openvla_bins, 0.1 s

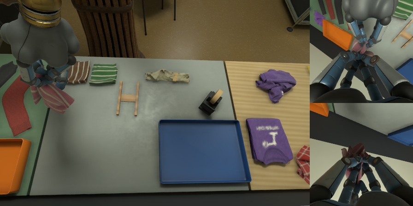R -317 -59 526, 19 98 9, 91 -14 -38, 3, tips 0 -11 180, 13 2 181, 0 12 181, -10 -2 183. L -282 -71 434, -44 47 77, 27 -75 61, 3, tips 0 7 180, 13 1 177, 2 -15 178, -4 -4 181. Base. Camera 800, 7 -37 -93

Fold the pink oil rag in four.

128 128 128 128 128 128 0 128 128 128 128 128 128 128 128 128 128 128 128 128 128 128 128 128 128 0 128 128 128 128 128 128 128 128 128 128 128 128 128 128 128
